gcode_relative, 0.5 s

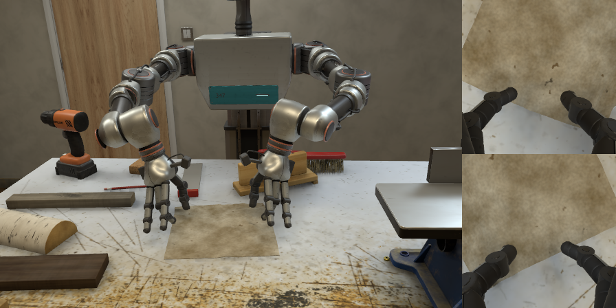R 771 -103 52, 7 34 -94, 97 -26 -2, 51, tips 0 -35 145, 23 100 131, 0 33 147, -23 103 129. L 747 96 54, 16 -30 -94, -87 -48 1, 50, tips 0 35 145, 23 -100 132, 0 -33 147, -23 -100 132. Base. Camera 1655 158 535, -93 -13 -35, -12 99 -4

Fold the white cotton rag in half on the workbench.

T1 G91 G1 X-0.1 Y1.3 Z-34.1 A0.0 B0.1 C0.1 S50.8
T2 G91 G1 X-0.8 Y-1.5 Z-34.2 A0.1 B0.1 C0.4 S50.2
